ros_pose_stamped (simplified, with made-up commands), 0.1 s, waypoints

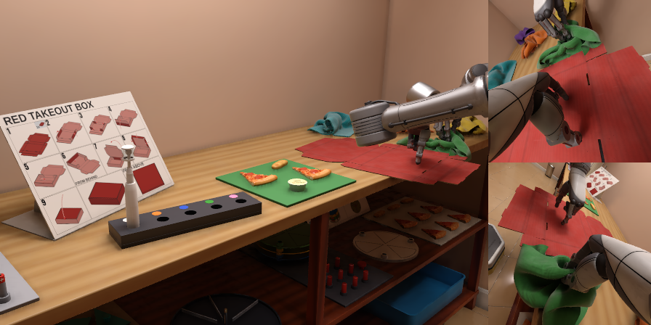R 551 -360 927, 0 0 -100, 33 94 0, 0, tips 17 42 134, 26 55 136, 7 54 137, -11 51 132. L 520 -105 904, -7 12 -99, -50 86 14, 48, tips 12 -8 133, 15 -97 134, 7 -47 80, -11 -43 72. Base. Camera -225 1346 1360, 71 -64 -30, -67 -74 0
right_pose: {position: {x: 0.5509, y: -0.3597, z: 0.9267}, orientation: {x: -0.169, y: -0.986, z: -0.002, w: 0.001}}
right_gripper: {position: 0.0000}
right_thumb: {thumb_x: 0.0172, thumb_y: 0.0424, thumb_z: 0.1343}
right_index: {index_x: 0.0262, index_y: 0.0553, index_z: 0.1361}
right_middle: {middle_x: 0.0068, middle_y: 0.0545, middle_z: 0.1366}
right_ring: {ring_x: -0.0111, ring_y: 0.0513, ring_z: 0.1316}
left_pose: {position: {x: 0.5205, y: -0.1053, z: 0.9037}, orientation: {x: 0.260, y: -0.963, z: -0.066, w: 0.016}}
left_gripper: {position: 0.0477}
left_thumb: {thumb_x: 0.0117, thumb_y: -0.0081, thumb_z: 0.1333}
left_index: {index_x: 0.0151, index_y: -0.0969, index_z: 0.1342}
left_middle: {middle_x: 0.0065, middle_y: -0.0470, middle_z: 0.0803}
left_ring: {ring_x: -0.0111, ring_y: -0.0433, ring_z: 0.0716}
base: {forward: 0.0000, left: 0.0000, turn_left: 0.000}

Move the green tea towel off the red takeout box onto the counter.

right_pose: {position: {x: 0.5647, y: -0.3531, z: 0.9233}, orientation: {x: -0.169, y: -0.986, z: -0.002, w: 0.000}}
right_thumb: {thumb_x: 0.0221, thumb_y: 0.0818, thumb_z: 0.1124}
right_index: {index_x: 0.0179, index_y: 0.0290, index_z: 0.1225}
right_middle: {middle_x: 0.0051, middle_y: 0.0391, middle_z: 0.1286}
left_pose: {position: {x: 0.5172, y: -0.0972, z: 0.8858}, orientation: {x: 0.259, y: -0.960, z: -0.101, w: 0.026}}
left_gripper: {position: 0.0329}
left_thumb: {thumb_x: 0.0118, thumb_y: -0.0075, thumb_z: 0.1332}
left_index: {index_x: 0.0185, index_y: -0.0746, index_z: 0.1345}
left_middle: {middle_x: 0.0068, middle_y: -0.0471, middle_z: 0.0808}
left_ring: {ring_x: -0.0111, ring_y: -0.0440, ring_z: 0.0712}
base: {forward: 0.0000, left: 0.0003, turn_left: 0.000}
